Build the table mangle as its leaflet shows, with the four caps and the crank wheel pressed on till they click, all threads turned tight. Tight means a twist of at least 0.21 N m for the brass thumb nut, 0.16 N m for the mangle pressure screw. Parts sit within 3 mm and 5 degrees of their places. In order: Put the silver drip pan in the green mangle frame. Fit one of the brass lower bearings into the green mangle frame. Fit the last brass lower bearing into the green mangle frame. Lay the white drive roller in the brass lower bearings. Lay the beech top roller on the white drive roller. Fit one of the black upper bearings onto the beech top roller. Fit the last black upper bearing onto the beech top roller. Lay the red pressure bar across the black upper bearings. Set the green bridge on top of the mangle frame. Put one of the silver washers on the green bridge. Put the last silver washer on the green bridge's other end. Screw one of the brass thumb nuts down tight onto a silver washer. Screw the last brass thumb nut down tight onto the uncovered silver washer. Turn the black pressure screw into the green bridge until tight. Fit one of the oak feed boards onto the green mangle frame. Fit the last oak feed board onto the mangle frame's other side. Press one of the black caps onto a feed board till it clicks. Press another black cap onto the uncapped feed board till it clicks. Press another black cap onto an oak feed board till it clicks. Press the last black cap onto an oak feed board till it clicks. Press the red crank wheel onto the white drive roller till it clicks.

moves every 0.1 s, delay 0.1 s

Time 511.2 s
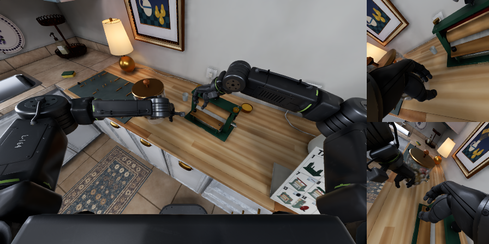C552 R517595349488599493442498581028t512519605i520560606m506560606r491534556l482533550e602560298 L484624352505600504497504400027t512481604i520441606m505440605r491466555l482467550e410564302 E500552

R442483468497507503500 L444518465499521502500
R450485471497507503500 L444518465498521502500
R460488477e468490517 L445518466498521502500
R474492484498503502500e478489511 L447517466498521502500
R488496491499502501500e487493506 L450517467499520502500
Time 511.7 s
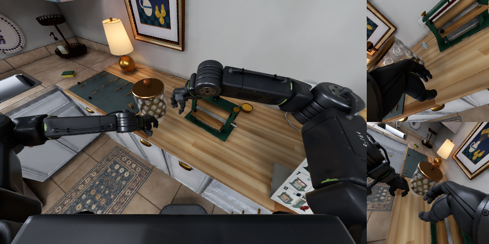C552 R494589336483598491450500587028t512519605i520560606m506560606r491534556l482533550e588556307 L461631338503600501466502406027t512481604i520441606m505440605r491466555l482467550e389562282 E500552

L457514472499518502500
R501499498 L466511478500514502500
L478506486500509501500
L489504492
L496502496
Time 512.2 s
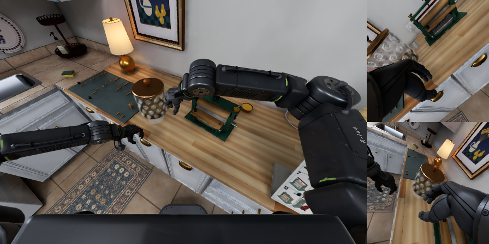C552 R491587335482598490452500588028t512519605i520560606m506560606r491534556l482533550e585553309 L444636328500600500445501417027t512481604i520441606m505440605r491466555l482467550e379558266 E500552

hold
hold
hold
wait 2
R503500499 L503499499
hold
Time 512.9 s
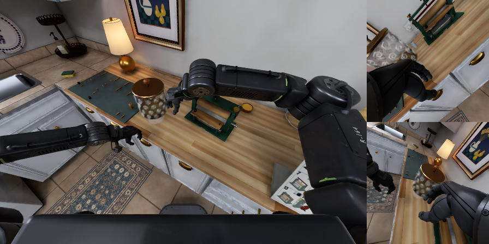C552 R491587335482598490452500588028t512519605i520560606m506560606r491534556l482533550e585553309 L442637327500600500444500417027t512481604i520441606m505440605r491466555l482467550e379558264 E500552

hold
hold
hold
B500501500
B502504500
R501499499 B505508500
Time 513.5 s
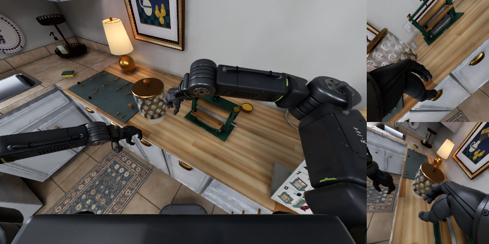C552 R491588335482598490452500588028t512519605i520560606m506560606r491534556l482533550e586554308 L443637327500600500444500417027t512481604i520441606m505440605r491466555l482467550e378558265 E500552

B508513500
B511518500
B514524500
B517528500
B520532500
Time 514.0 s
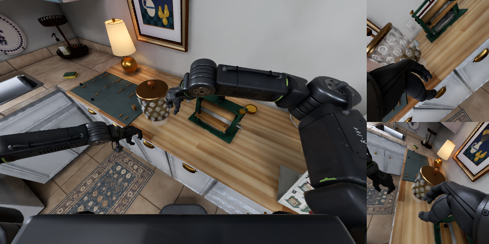C552 R491587335482598490452500588028t512519605i520560606m506560606r491534556l482533550e585554309 L442637327500600500444500417027t512481604i520441606m505440605r491466555l482467550e378558265 E500552

B522536500
B524541500
B526545500
B528548499
B530550499
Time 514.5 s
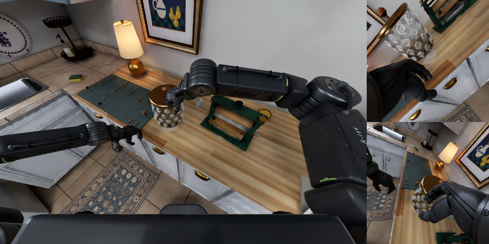C552 R491587335482598490452500588028t512519605i520560606m506560606r491534556l482533550e585554309 L443637327500600500444500417027t512481604i520441606m505440605r491466555l482467550e378558265 E500552

B532553500
B534556500
B535559500
B535560500
B536561500
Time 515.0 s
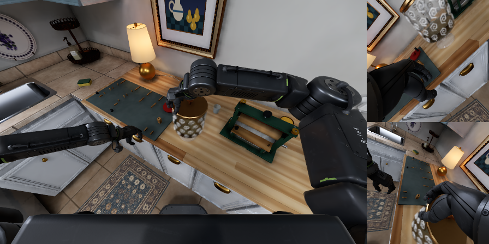C552 R491587335482598490452500588028t512519605i520560606m506560606r491534556l482533550e585554308 L443637327500600500444500417027t512481604i520441606m505440605r491466555l482467550e378558265 E500552

B537562500
B537563500
B537563499
B538562499
B538564500
